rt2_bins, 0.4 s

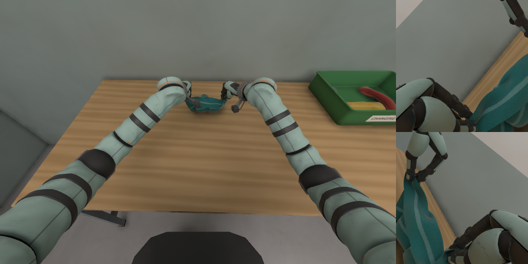R 667 -113 129, 36 17 -92, 80 45 40, 0, tips 14 33 105, 19 42 105, 2 38 106. L 670 42 127, 32 -5 -95, -93 16 -33, 0, tips 13 -31 106, 18 -44 106, 1 -43 106. Base. Head 0 43. Camera 153 0 541, 62 0 -79, 0 -100 0

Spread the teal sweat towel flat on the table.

0 130 133 162 138 114 110 255 128 128 128 128 128 128 128 128 128 129 145 162 124 104 128 255 128 128 128 128 128 128 128 128 128 128 128 128 128 128
